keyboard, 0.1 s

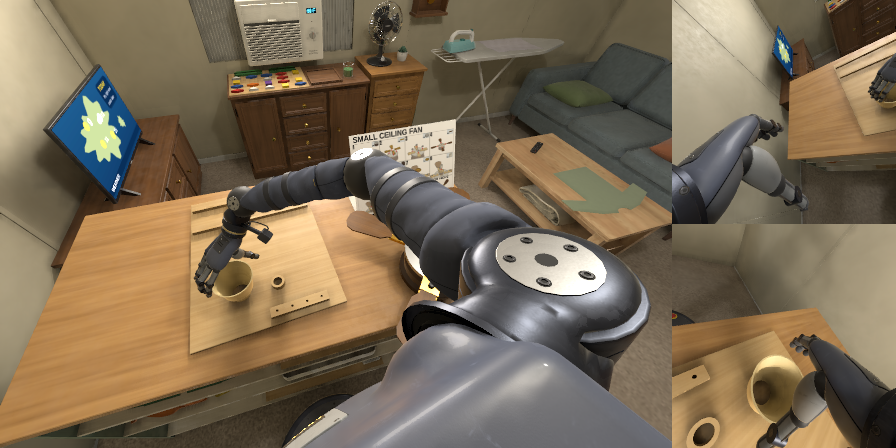R -278 633 341, 0 100 -1, -68 0 -74, 96, tips 15 -29 113, 21 122 113, 4 123 115, -12 123 111, -29 119 90. L -465 278 -37, 0 100 0, 64 0 -77, 96, tips 15 12 123, 21 -106 124, 4 -106 125, -13 -107 122, -28 -104 102. Base. Head -40 50. Camera 761, 0 77 64, 100 0 0

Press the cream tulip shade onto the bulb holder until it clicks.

R> a1 f1
